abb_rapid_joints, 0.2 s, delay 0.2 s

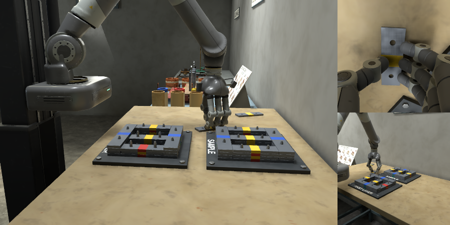R joints -18 33 -5 111 -6 42 61, 553 124 29, 0 0 -100, 48 -88 0, 16, tips 0 -21 176, 30 19 178, 0 19 178, -30 19 178. Torso joints 771. Base. Camera 529 -980 334, -12 96 -24, 99 12 -1
MoveAbsJ [-18.2,33.2,-5.0,110.6,-6.2,42.3,60.6], vmax, fine, tool0;
g_MoveTo 15.9;
Set_thumb [0.0,-20.7,175.8];
Set_index [30.3,18.6,178.1];
Set_middle [0.0,18.5,178.1];
Set_ring [-30.3,18.5,178.1];
Set_torso [771.0];
Set_base [0.0,0.0,0.0];

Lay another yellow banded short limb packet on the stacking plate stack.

MoveAbsJ [-18.3,32.6,-5.1,110.8,-6.5,42.9,60.5], vmax, fine, tool0;
g_MoveTo 0.9;
Set_thumb [0.0,0.5,166.3];
Set_index [30.3,7.3,173.4];
Set_middle [0.0,7.3,173.4];
Set_ring [-30.3,7.3,173.5];
Set_base [-0.1,0.0,0.0];
